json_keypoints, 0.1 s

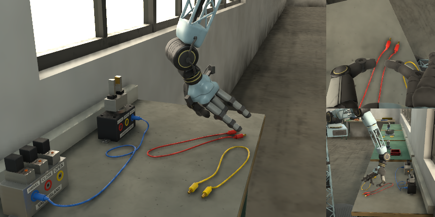R 337 -597 77, -42 -32 -85, -71 70 8, 20, tips 0 -23 158, 30 124 157, 0 20 160, -30 124 157. Camera 499 535 514, 1 -94 -34, -100 -1 0
{"arm": {"points": [386.3, -558.8, 179.1, 350.8, -611.4, 75.3, 322.3, -582.9, 78.5], "thumb": [0.0, -23.2, 157.9], "index": [30.3, 124.5, 156.6], "middle": [0.0, 20.5, 160.1], "ring": [-30.3, 124.3, 157.4]}}

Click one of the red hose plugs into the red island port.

{"arm": {"points": [367.2, -562.8, 174.7, 326.6, -607.8, 69.1, 302.7, -574.7, 72.1], "thumb": [0.0, -23.4, 157.8], "middle": [0.0, 20.9, 160.2], "ring": [-30.3, 124.5, 157.1]}}
